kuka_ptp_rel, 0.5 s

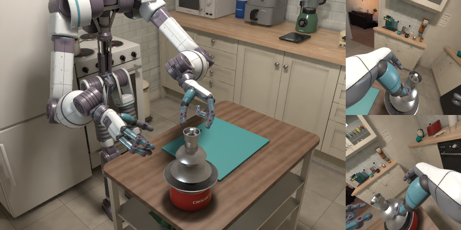R joints 23 20 10 107 36 -56 58, 760 -326 298, 55 70 -46, 78 -62 0, 100, tips 21 -3 153, 30 118 155, 6 118 155. L joints 57 14 -55 95 7 -69 108, 801 -145 305, 39 -64 -66, -86 -51 -2, 46, tips 21 -13 153, 21 -103 155, 9 -55 86. Torso joints 562. Base. Camera 1543 -893 929, -66 57 -49, 66 75 -1

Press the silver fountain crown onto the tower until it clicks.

R: PTP_REL {A1 0.03, A2 0.02, A3 0.01, A4 -0.07, A5 0.06, A6 0.03, A7 -0.03}
R: GRIP(99.7)
L: PTP_REL {A1 -0.88, A2 6.91, A3 2.64, A4 10.55, A5 4.10, A6 -4.72, A7 -0.88}
L: GRIP(57.1)
L: SET_thumb({thumb_x -0.1, thumb_y 4.7, thumb_z 0.0})
L: SET_index({index_x -0.3, index_y -4.6, index_z 0.0})
L: SET_middle({middle_x 0.0, middle_y 1.0, middle_z 3.5})
